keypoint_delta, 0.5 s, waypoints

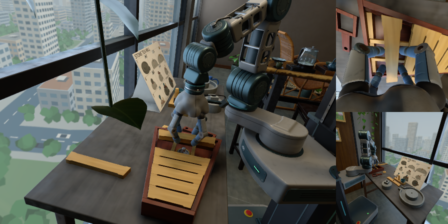R 99 385 582, 0 100 0, -80 0 -60, 57, tips 0 -38 157, 38 0 157, 0 38 157, -38 0 157. Base. Camera 482, 5 46 89, 100 -10 0

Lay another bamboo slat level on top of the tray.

R501510500487500490511499507t500506499i490500497m500488497r512500497 B500500500
